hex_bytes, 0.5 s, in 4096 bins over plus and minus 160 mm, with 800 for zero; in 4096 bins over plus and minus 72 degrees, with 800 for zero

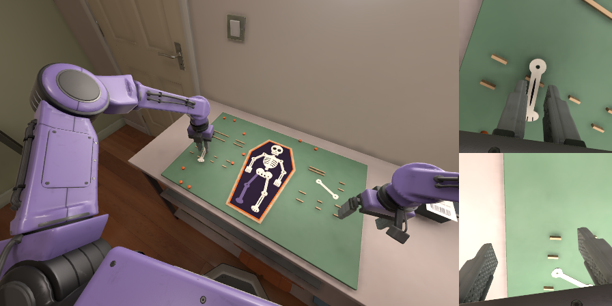R 390 512 172, 0 100 0, -96 0 28, 94. L -113 561 494, 0 100 -1, 98 0 -22, 22. Base. Head 16 50. Camera 1410, 0 77 64, 100 0 0

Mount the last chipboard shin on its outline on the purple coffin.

8008008008008008000008017E38C680380C801C2B800800800800800
